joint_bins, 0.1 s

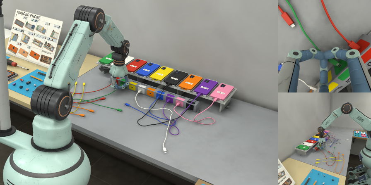R joints -5 37 90 5 45 2, 516 61 20, -4 7 -100, 100 -1 -4, 0, tips 0 -7 131, 7 2 132, -7 2 132. Torso joints 226. Base. Camera -874 -842 1019, 74 41 -53, 48 -87 0

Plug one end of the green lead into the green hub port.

128 129 127 128 128 128 0 128 129 127 127 127 127 128 128 128 128 128 128 128
